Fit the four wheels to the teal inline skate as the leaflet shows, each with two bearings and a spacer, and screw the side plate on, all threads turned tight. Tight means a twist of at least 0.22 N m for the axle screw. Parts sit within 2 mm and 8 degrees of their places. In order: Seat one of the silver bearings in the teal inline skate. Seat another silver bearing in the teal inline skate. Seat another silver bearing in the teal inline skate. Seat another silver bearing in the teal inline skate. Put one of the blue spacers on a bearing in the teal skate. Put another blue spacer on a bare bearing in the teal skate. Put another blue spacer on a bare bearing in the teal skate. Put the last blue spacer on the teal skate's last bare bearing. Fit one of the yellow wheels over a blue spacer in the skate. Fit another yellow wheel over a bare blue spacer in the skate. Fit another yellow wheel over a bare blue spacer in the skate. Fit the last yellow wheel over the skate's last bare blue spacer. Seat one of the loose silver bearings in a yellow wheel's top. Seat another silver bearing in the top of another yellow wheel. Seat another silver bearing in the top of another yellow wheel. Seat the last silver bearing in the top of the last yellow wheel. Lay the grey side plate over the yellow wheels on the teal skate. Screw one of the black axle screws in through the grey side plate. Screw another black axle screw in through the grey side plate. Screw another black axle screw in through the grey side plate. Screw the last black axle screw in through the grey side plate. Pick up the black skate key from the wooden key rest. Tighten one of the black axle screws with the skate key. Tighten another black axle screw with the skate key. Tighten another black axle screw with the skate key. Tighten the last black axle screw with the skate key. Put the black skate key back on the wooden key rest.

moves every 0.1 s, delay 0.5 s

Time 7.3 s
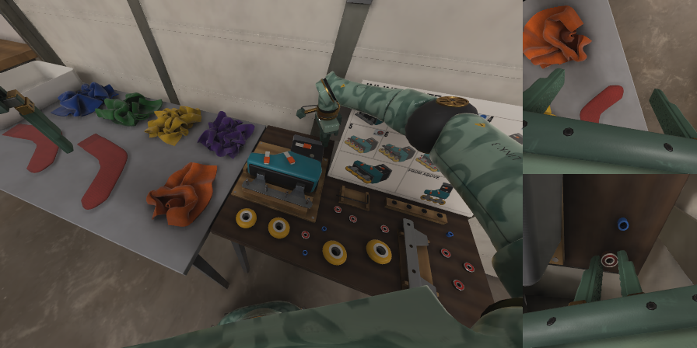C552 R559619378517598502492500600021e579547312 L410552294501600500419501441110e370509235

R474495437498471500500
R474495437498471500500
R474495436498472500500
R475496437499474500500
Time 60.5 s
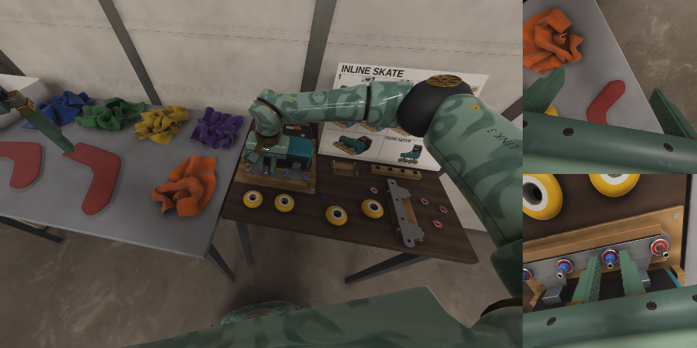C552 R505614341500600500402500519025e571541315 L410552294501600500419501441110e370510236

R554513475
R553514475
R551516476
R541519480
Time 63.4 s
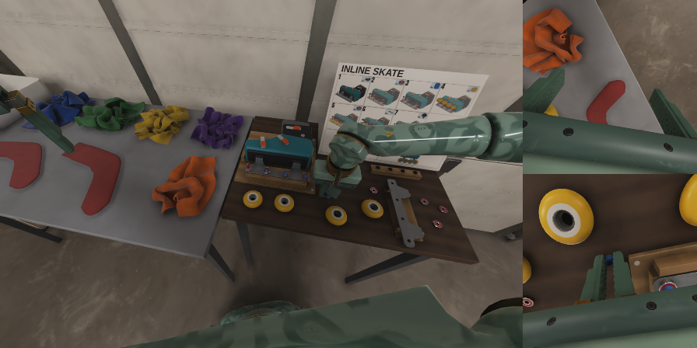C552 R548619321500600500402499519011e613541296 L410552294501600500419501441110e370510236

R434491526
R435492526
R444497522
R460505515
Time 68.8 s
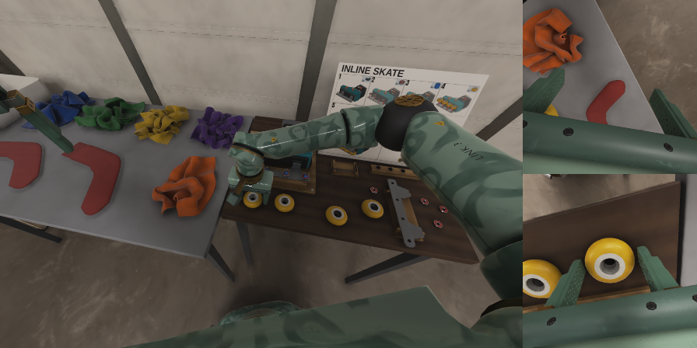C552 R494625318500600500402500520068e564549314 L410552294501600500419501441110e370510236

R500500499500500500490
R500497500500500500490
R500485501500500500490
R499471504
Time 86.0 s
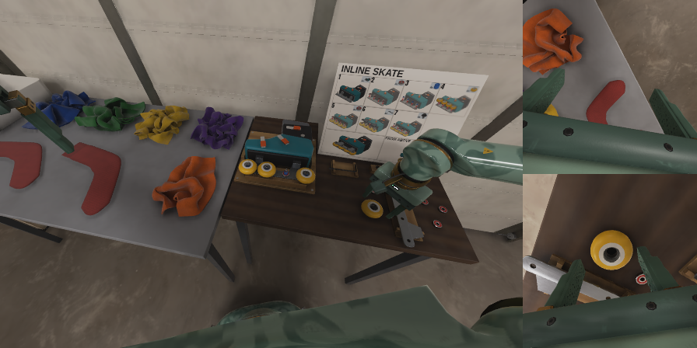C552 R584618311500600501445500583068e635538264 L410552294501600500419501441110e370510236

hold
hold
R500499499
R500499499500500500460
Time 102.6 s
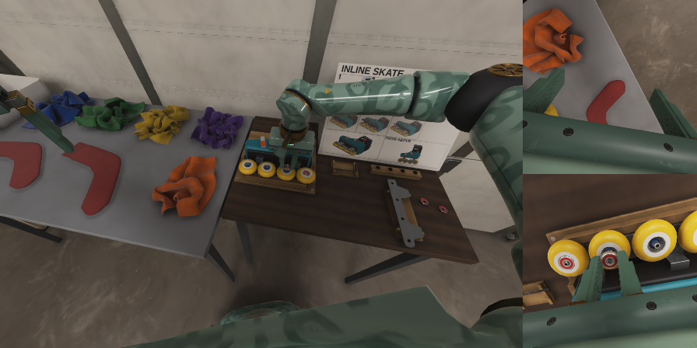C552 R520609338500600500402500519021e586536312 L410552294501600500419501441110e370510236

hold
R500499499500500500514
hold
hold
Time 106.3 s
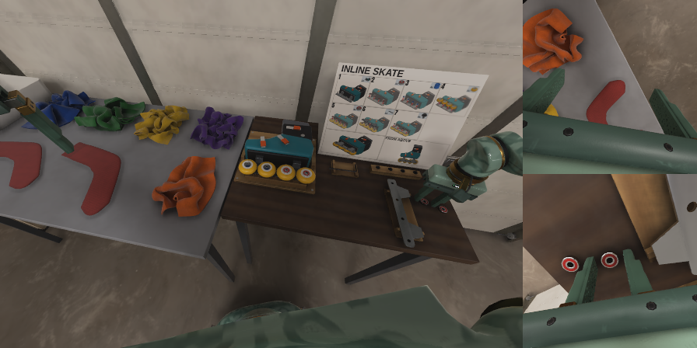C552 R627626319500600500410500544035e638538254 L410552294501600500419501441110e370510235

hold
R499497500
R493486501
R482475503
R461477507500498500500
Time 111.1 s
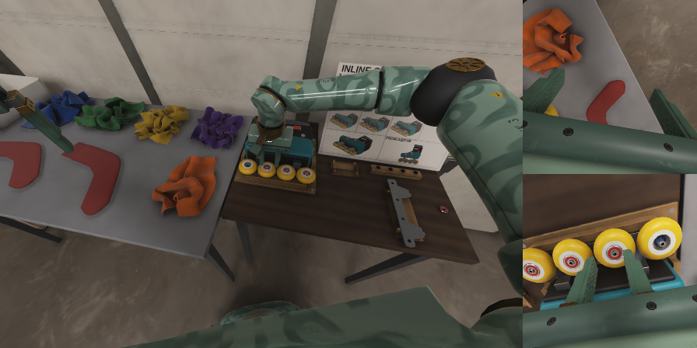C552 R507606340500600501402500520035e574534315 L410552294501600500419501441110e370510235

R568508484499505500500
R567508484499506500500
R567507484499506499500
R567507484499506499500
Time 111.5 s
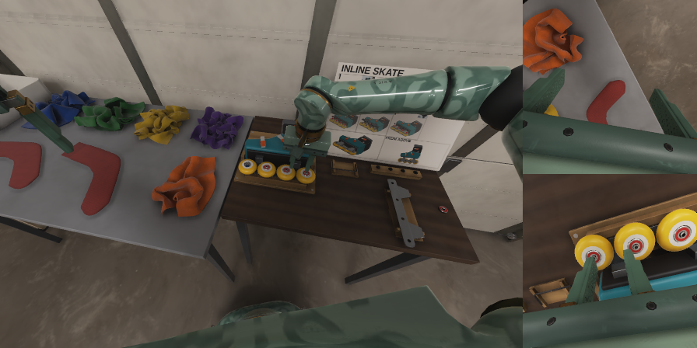C552 R532606335499600500403499525035e598533306 L410552294501600500419501441110e369510235

R568508484500506499500
R568509484500506499500
R568508484499506499500
R568508484499506499500
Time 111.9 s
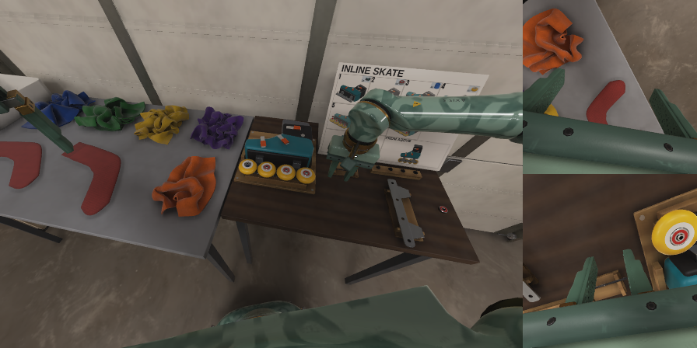C552 R560609329499600501406499533035e620534290 L410552294501600500419501441110e369510235

R568508484500505500500
R567507484500505500500
R567507484500505499500
R563508485500504499500
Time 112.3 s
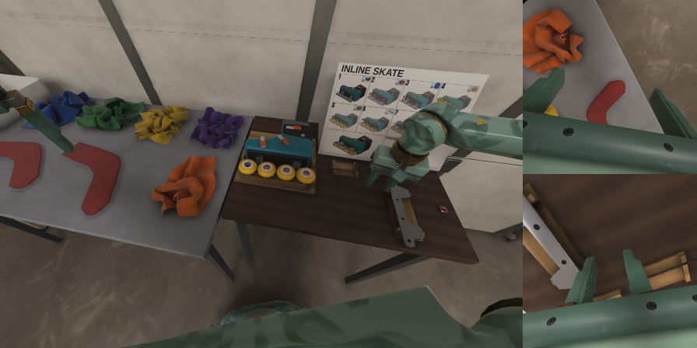C552 R588612323499600501409499541035e633536268 L410552294501600500419501441110e370510236

R548512489
R530515493500501499500
R513510497
R504503499
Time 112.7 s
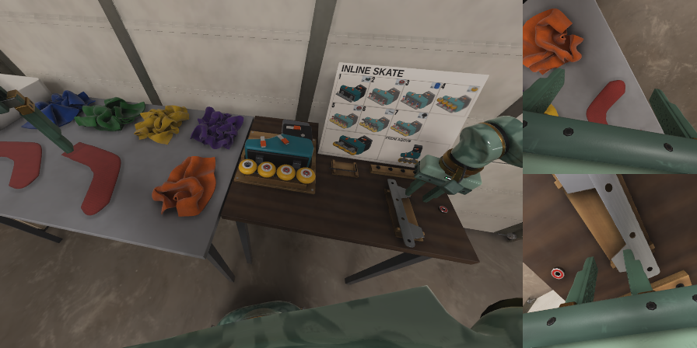C552 R617615316499600500412499548035e638537250 L410552294501600500419501441110e370510236

hold
hold
R500508500
R500514501
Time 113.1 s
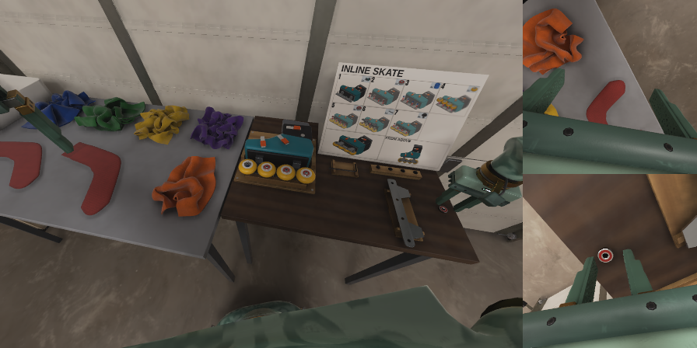C552 R637620312499600500414499551035e639537244 L410552294501600500419501441110e369510236

R500511501
hold
hold
hold
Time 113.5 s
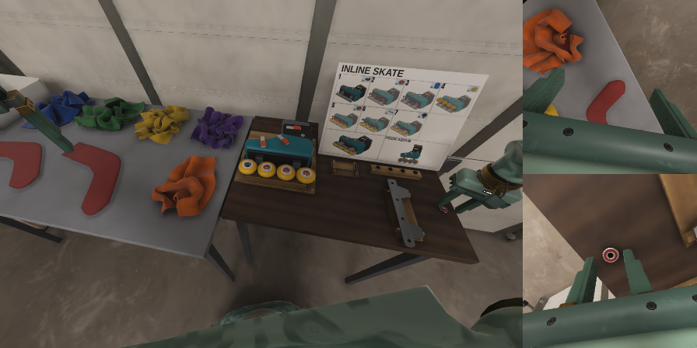C552 R638622312500600500414500552035e639537244 L410552294501600500419501441110e370510236

R500499500500500500465
hold
hold
hold
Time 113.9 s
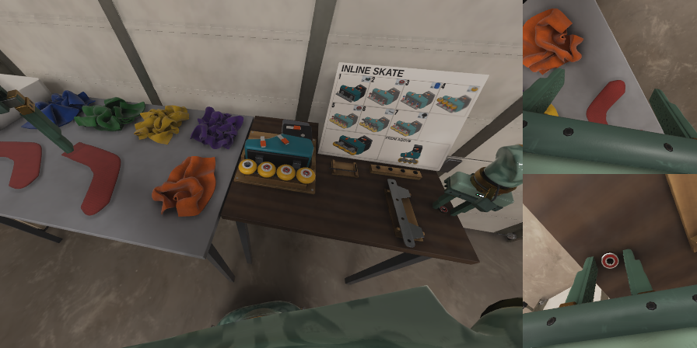C552 R638626312500600500414500552035e639538247 L410552294501600500419501441110e370510236

R499498500
R492487501
R482476504e500501493
R462478508500499500500e499501503
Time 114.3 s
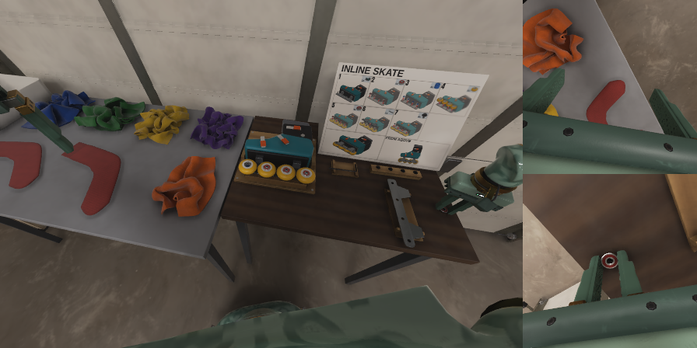C552 R638625312500600500414500552021e639538247 L410552294501600500419501441110e370510236

R444486512500498500500e498499517
R435491515500496500500e496498528
R432492515500495500500e493498535
R432492515500496500500e490497541
R432492515500496501500e486495545
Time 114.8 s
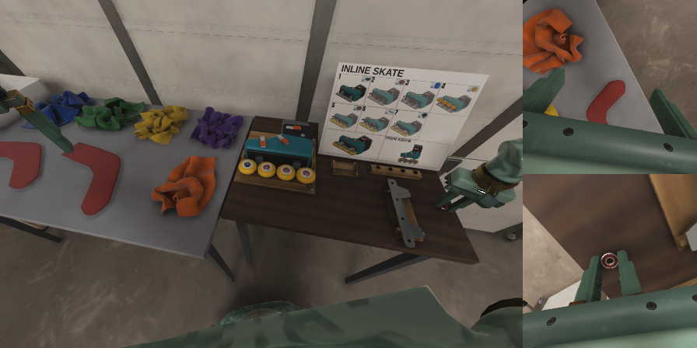C552 R634620313500600500414500551021e639537245 L410552294501600500419501441110e370509236

R432492515500495501500
R433492515500494501500
R433492515500494501500
R433491515500495501500
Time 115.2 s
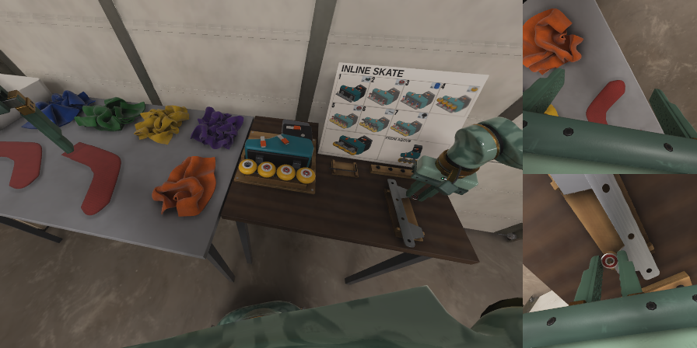C552 R609616318501600500412501547021e637537255 L410552294501600500419500441110e370510236

R432491514500495500500
R432492515500494500500e454495547
R432492515500494501500
R432491515501495501500
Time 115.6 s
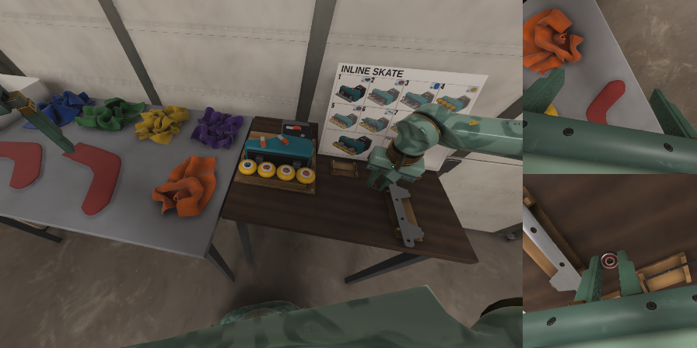C552 R580613325501600500409501541021e630536276 L410552294501600500419500441110e370510236

R432491515501495501500
R432491515501495501500
R432492515500495501500
R433492516500496501500
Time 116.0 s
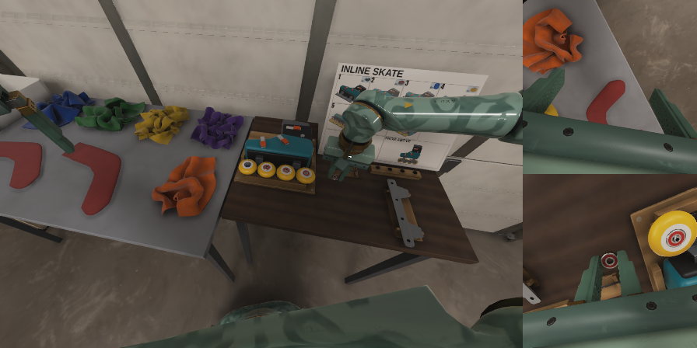C552 R552609330501600500406501534021e613534296 L410552294501600500419500441110e370510236

R434492515501496501500
R438495514501496501500
R456507510
R476518506501499500500
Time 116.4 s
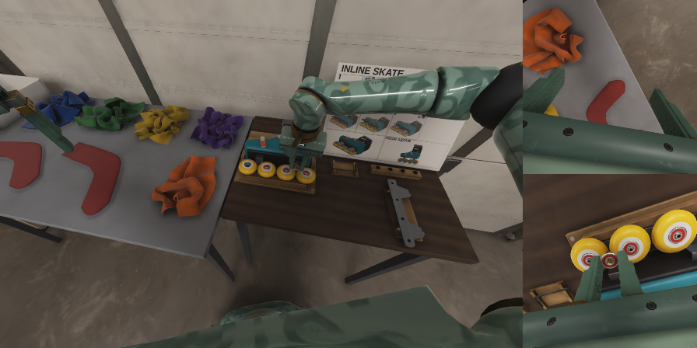C552 R523606336501600500404501526021e589533311 L410552294501600500419500441110e370509236

R492515504
hold
hold
R501500500
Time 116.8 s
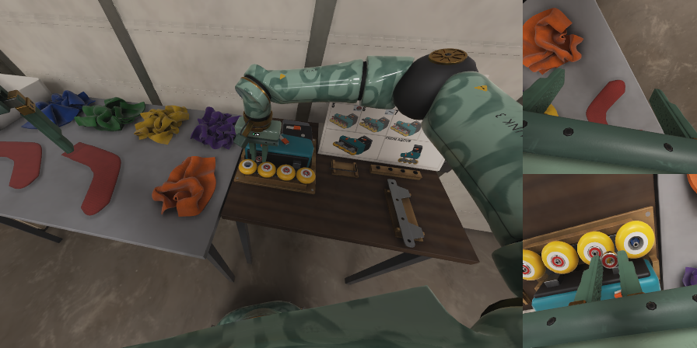C552 R495603342501600499402501521021e562533316 L410552294501600500419500441110e370509236

hold
R501502499
R500504499
R500508499
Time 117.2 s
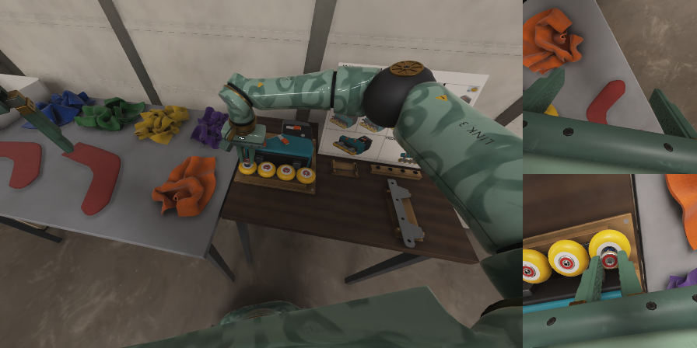C552 R489608344501600500402501520021e554536315 L410552294501600500419501441110e370510235

R500510499
R501506500
hold
hold
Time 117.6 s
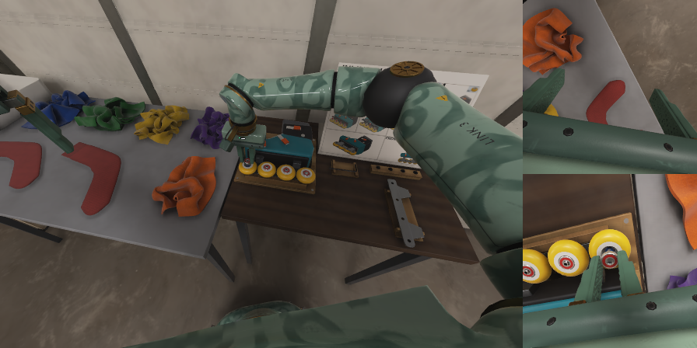C552 R489609344501600500402501520021e554537315 L410552294501600500419501441110e370510235

hold
R500500500500500500517
hold
hold
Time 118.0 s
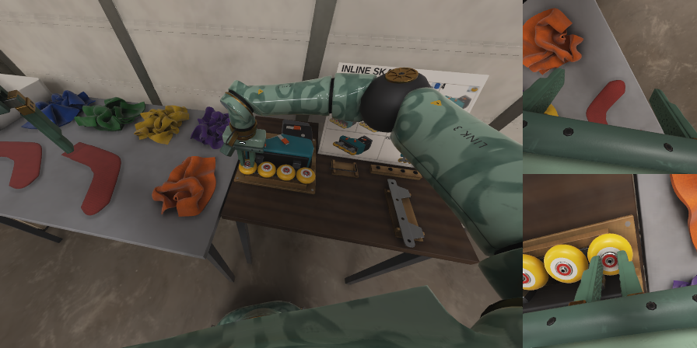C552 R489612344501600500402501520021e554539315 L410552294501600500419501441110e370510235

hold
R502498499
R510489496500503500500
R521481493500508501500
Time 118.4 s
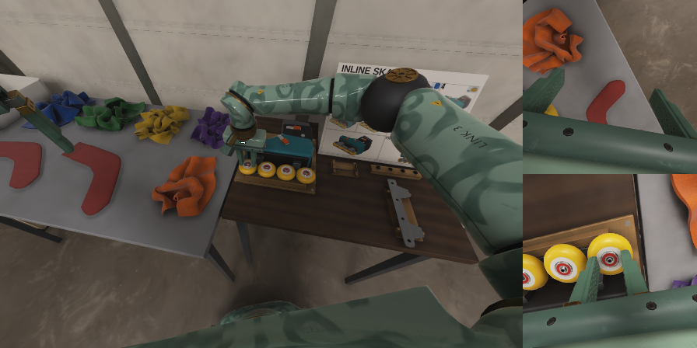C552 R489612344500600500402500520037e554539315 L410552294501600500419501441110e370510236

R540486487500521501500
R558496482500535500500
R566501480500546500500
R566501479500551500500e566508483
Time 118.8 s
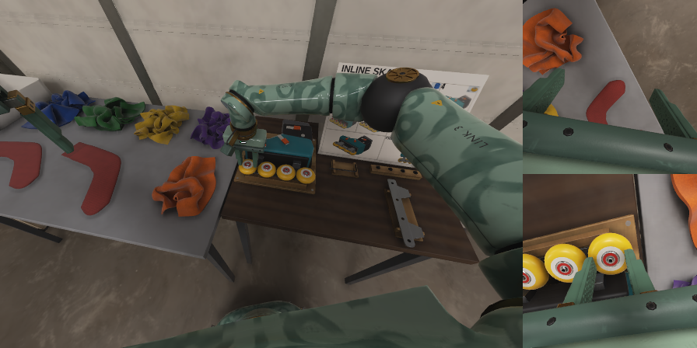C552 R490612343501600500402501520038e554539315 L410552294501600500419501441110e370510235

R563501479499553500500
R562502479499555500500
R560502481500555500500
R558502481500554500500
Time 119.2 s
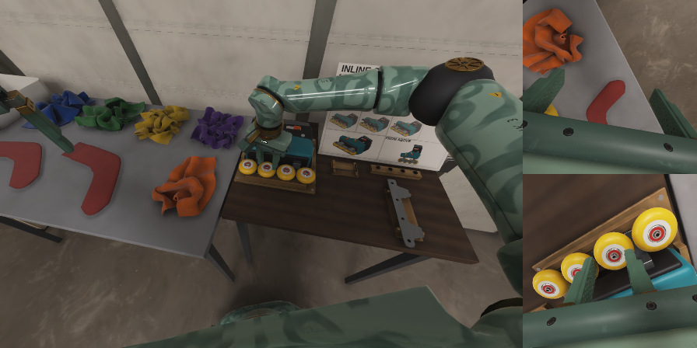C552 R509607338500600501416499555038e572535315 L410552294501600500419501441110e370510235

R557502481499554500500
R557502482499554500500
R559502481499554499500
R560501481500554499500
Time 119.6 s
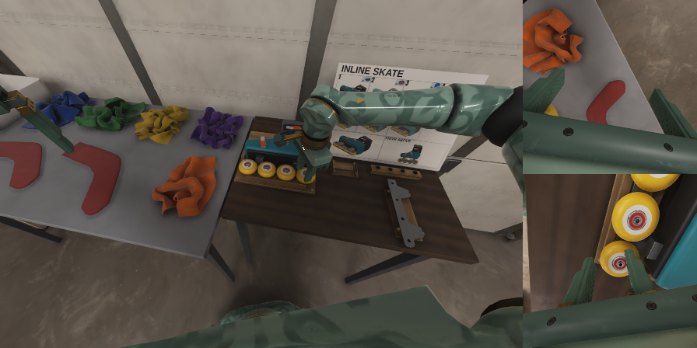C552 R535608330499600501479499598038e599539306 L410552294501600500419501441110e370510236

R561501480500553500500
R564501480500552500500
R565502479500548500500
R561505480500542500500
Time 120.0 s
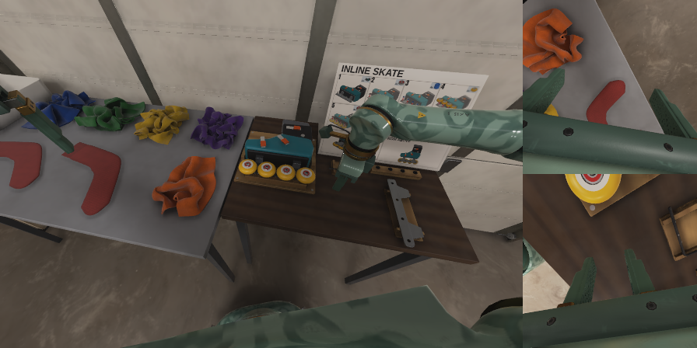C552 R559609323499600500555500584038e620541289 L410552294501600500419501441110e370510236

R543514486500530499500
R524521493499518499500
R508516498499507499500
hold
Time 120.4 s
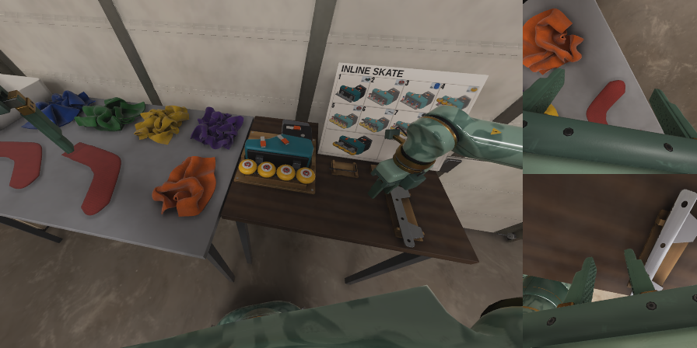C552 R586609315500600500598500521038e634539266 L410552294501600500419501441110e369510236

R500500499
hold
hold
hold
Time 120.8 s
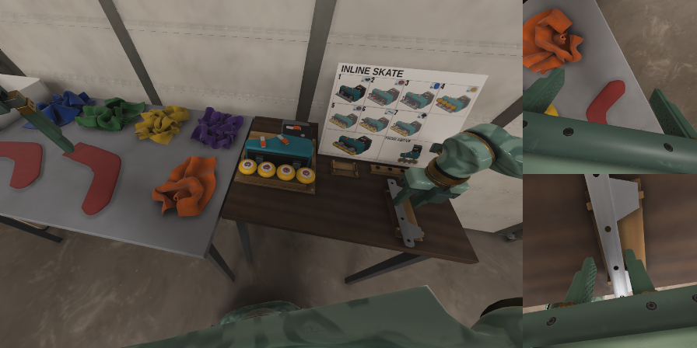C552 R601616310500600500598500482038e638536252 L410552294501600500419501441110e370510236

R500507500501501500500
R501514500
R501516500
R501512500
R500507500
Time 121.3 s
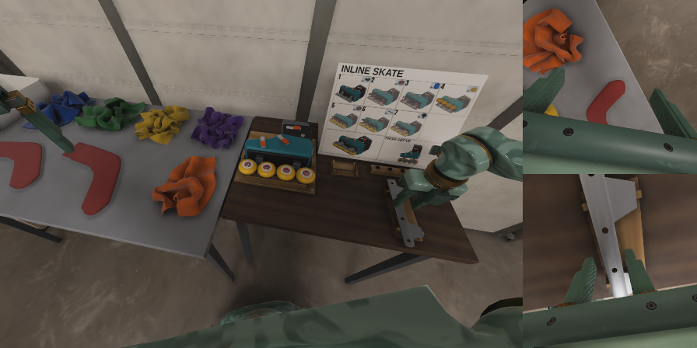C552 R601616310500600500598500482038e638536252 L410552294501600500419501441110e370510236

hold
hold
hold
R500499500500501500462
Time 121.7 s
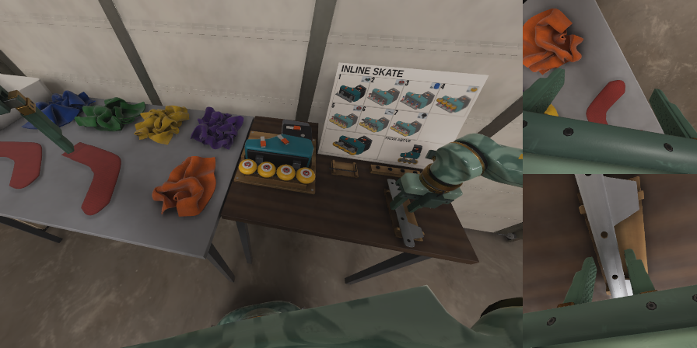C552 R602621310500600500598500481038e638537253 L410552294501600500419501441110e370510236

hold
hold
hold
R498491499500499500500
R496475500
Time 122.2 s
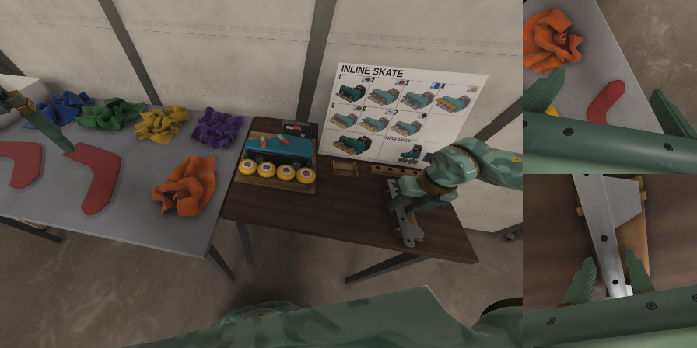C552 R602623310500600500598500481038e638537254 L410552294501600500419501441110e370510236

R484468503500494500500
R466473506500486500500
R452484510499479500500
R446492512499474500500
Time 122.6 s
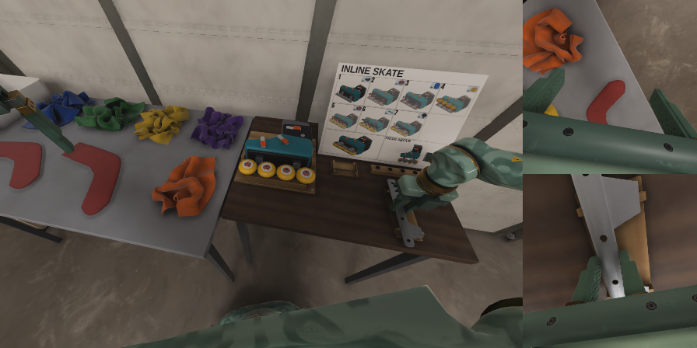C552 R602623310500600500598500480025e638537254 L410552294501600500419501441110e370510236

R444496511500471500500e481509547
R444498511500469501500
R443497511500468501500
R444498511500467500500
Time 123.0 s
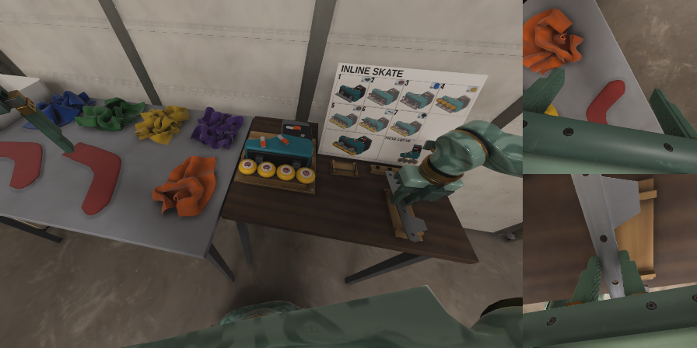C552 R594612311500600501600500491025e637537256 L410552294501600500419501441110e369510236

R443498511500466500500
R444498510500467500500
R444497511500468501500
R444497511500469501500
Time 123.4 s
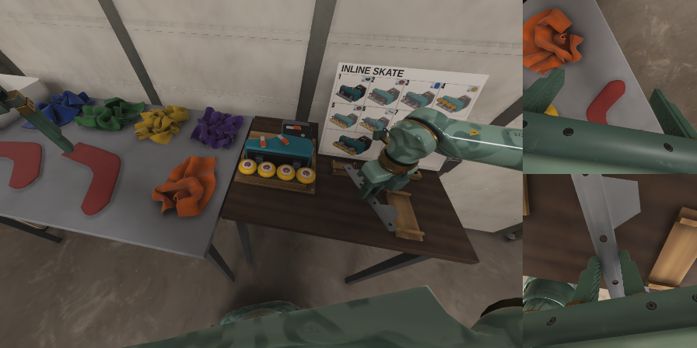C552 R571610316500600500595500532025e630541275 L410552294501600500419500441110e370510236

R444497511500471501500
R444497511501474500500
R450499510501480500500
R460501508500487501500
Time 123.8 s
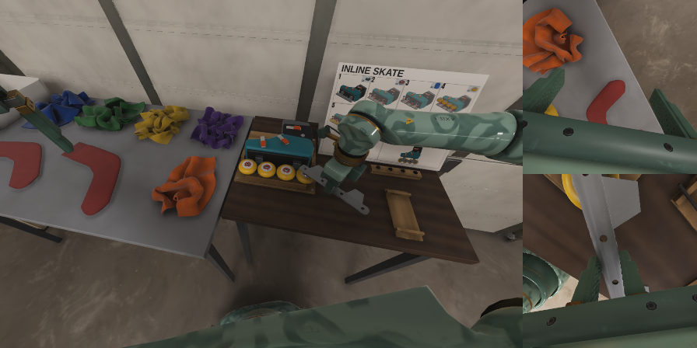C552 R547609320501600500568500573025e614543294 L410552294501600500419500441110e370509235

R475502505500493501500
R489501502
hold
hold
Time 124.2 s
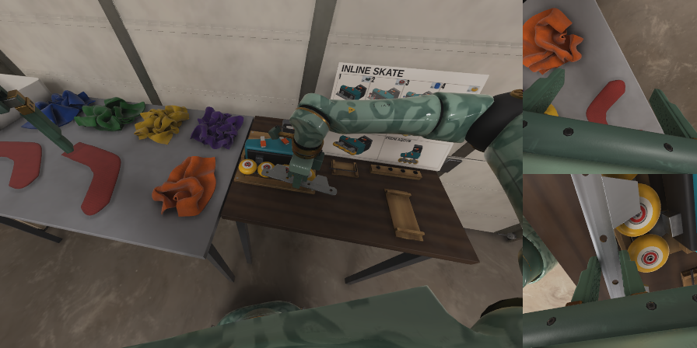C552 R523608325501600500532500595025e594542308 L410552294501600500419500441110e370509235

hold
hold
R501499508
R502499517
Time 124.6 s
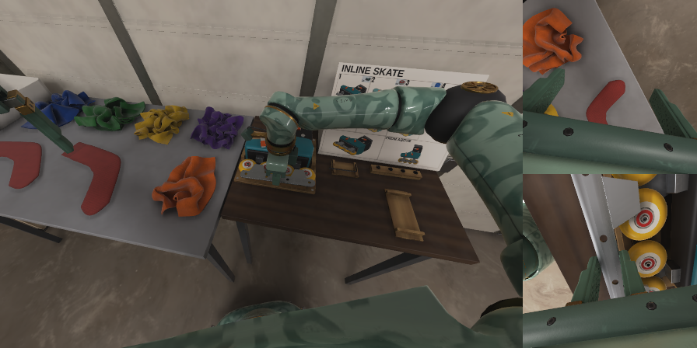C552 R511609327501600500519500598025e582542312 L410552294501600500419501441110e370510235

R502500521
R502500521
R501501518
R501502515
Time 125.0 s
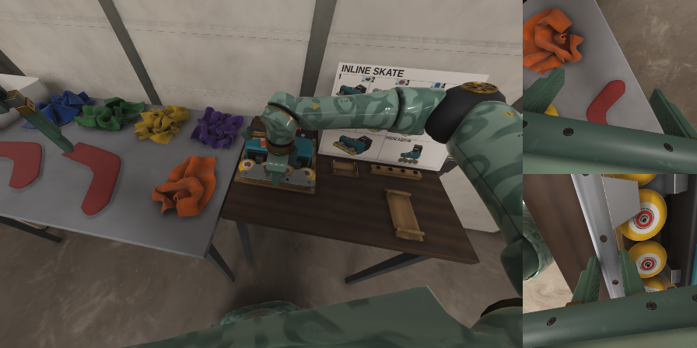C552 R511609327500600500519500598025e582543312 L410552294501600500419501441110e370510235

R501504509
R500504504
R500505500
R500504499
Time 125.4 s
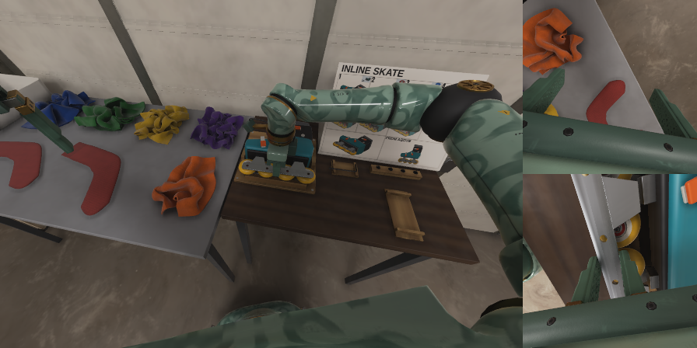C552 R512609336500600500519500598025e581542313 L410552294501600500419501441110e370510235

R501502499
R501501500
hold
hold
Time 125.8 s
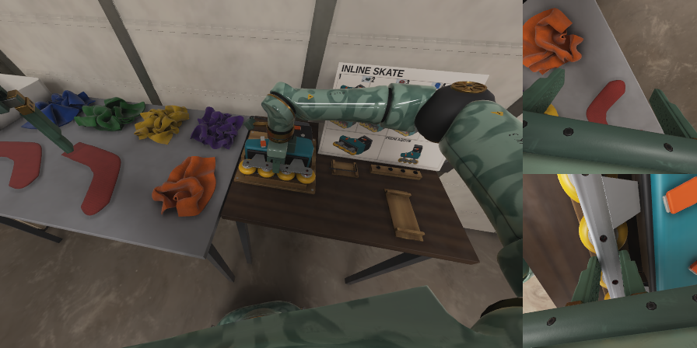C552 R512611340500600500519500598025e579543313 L410552294501600500419501441110e370510235

R501500500500500500510
R501500500500500500508
hold
hold
R500496499
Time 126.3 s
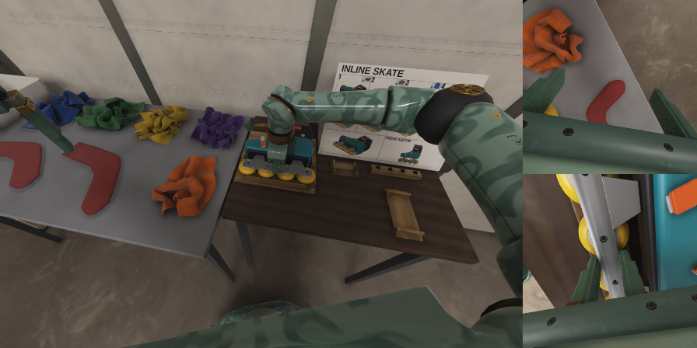C552 R512612340500600500519500598025e579544313 L410552294501600500419501441110e370510236

R501482499
R506468500500498500500
R526468502500492500500
R547477504499485500500
